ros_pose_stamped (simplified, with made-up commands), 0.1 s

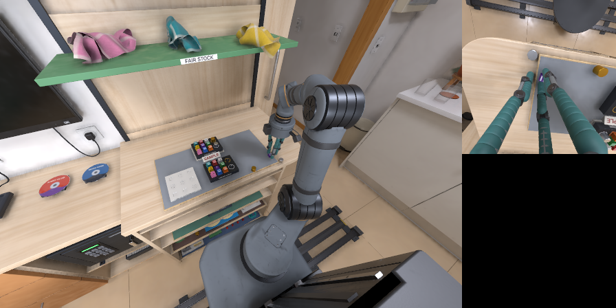R 394 -258 26, 0 0 -100, -81 59 0, 25. Base. Head -24 48. Camera 12 136 581, 61 -28 -74, -41 -91 0
pose: {position: {x: 0.3943, y: -0.2583, z: 0.0263}, orientation: {x: -0.453, y: 0.892, z: 0.001, w: 0.001}}
gripper: {position: 0.0247}
base: {forward: 0.0000, left: 0.0000, turn_left: 0.000}
head: {pan: -0.423, tilt: 0.833}

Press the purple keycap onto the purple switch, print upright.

pose: {position: {x: 0.3943, y: -0.2585, z: 0.0264}, orientation: {x: -0.452, y: 0.892, z: 0.001, w: 0.001}}
gripper: {position: 0.0341}
base: {forward: 0.0000, left: 0.0001, turn_left: 0.000}
